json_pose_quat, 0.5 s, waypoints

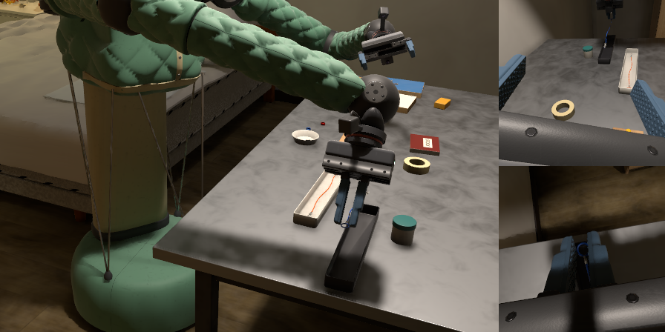R 1105 -110 127, 38 -50 -78, -79 -61 1, 14. L 657 405 222, 80 -60 -7, -59 -73 -34, 110. Camera 1726 -720 618, -75 50 -43, 54 84 4
{"right": {"position": [1.105, -0.110, 0.127], "rotation": [0.150, 0.846, -0.417, 0.298], "gripper": 0.014}, "left": {"position": [0.657, 0.405, 0.222], "rotation": [0.102, 0.642, -0.350, 0.674], "gripper": 0.110}}

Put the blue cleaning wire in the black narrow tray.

{"right": {"position": [1.106, -0.108, 0.047], "rotation": [0.150, 0.844, -0.418, 0.301], "gripper": 0.000}, "left": {"position": [0.658, 0.405, 0.222]}}
